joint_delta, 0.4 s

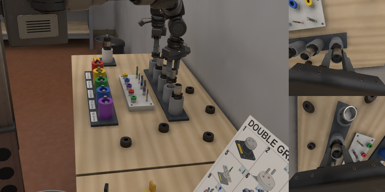R joints 90 -6 -125 56 -60 18 49, 607 -44 150, 0 0 -100, -95 -32 0, 31. L joints 88 11 -125 46 -61 22 100, 668 252 151, 0 0 -100, 52 86 0, 31. Torso joints 930. Base. Camera -64 -1193 738, 38 80 -47, 92 -40 6

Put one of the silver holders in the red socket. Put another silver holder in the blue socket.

R588549587670429474589469 L601593560716432449527469
